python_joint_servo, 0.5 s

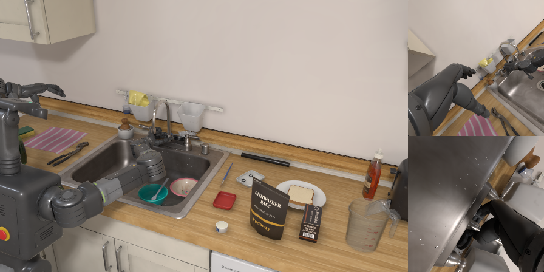R joints 103 24 -108 71 -1 -46 20, 803 -176 45, 80 -60 -9, 60 80 0, 21, tips 15 28 124, 22 65 125, 7 62 125, -10 41 57, -22 42 52. L joints 112 58 -45 123 80 -80 43, 441 175 291, 50 -23 -84, -76 35 -55, 96, tips 15 12 123, 21 -106 124, 4 -106 125, -13 -107 122, -28 -104 102. Torso joints 182. Base. Camera -639 -949 865, 83 33 -45, 38 -92 2
right.servo_j([1.790, 0.417, -1.886, 1.234, -0.009, -0.798, 0.349])
right.gripper.move(0.021)
right.move_thumb(0.015, 0.028, 0.124)
right.move_index(0.022, 0.065, 0.125)
right.move_middle(0.007, 0.062, 0.125)
right.move_ring(-0.010, 0.041, 0.057)
right.move_little(-0.022, 0.042, 0.052)
left.servo_j([1.959, 1.021, -0.783, 2.155, 1.392, -1.404, 0.750])
left.gripper.move(0.096)
left.move_thumb(0.015, 0.012, 0.123)
left.move_index(0.021, -0.106, 0.124)
left.move_middle(0.004, -0.106, 0.125)
left.move_ring(-0.013, -0.107, 0.122)
left.move_little(-0.028, -0.104, 0.102)
torso.move(0.182)
base.move(0.000, 0.000, 0.000)

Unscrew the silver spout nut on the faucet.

right.servo_j([1.775, 0.549, -1.856, 1.270, -0.214, -0.465, 0.450])
right.gripper.move(0.006)
right.move_thumb(0.023, 0.077, 0.094)
right.move_index(0.019, 0.037, 0.112)
right.move_middle(0.004, 0.035, 0.109)
right.move_ring(-0.010, 0.042, 0.056)
right.move_little(-0.022, 0.042, 0.051)
left.servo_j([1.956, 1.022, -0.783, 2.155, 1.391, -1.402, 0.749])
